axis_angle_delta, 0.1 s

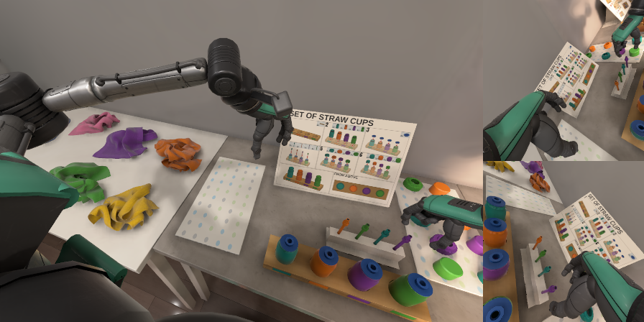R 490 -234 160, -1 0 -100, 60 80 0, 37, tips 15 7 124, 15 74 125, 6 44 74, -10 40 66, -22 39 59. L 431 148 326, 1 -1 -100, -92 39 -1, 68, tips 15 -5 125, 24 -88 125, 6 -88 125, -10 -40 66, -21 -39 60. Base. Head 28 42. Camera 80 39 618, 64 34 -68, 46 -89 -1

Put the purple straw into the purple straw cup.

right position: 0.3 0.0 0.1; rotation: -0.05 -0.47 -0.88 1.0; gripper: 2.6; thumb: 0.0 1.1 0.0; index: 0.0 -0.4 0.0; middle: 0.0 0.0 0.0; little: 0.0 0.0 0.0
left position: -0.1 0.0 0.0; gripper: 6.8; thumb: 0.0 0.0 0.0; index: 0.0 0.0 0.0; middle: 0.0 0.0 0.0; ring: 0.0 0.0 0.0; little: 0.0 0.0 0.0
base: 0.0 0.0 0.0
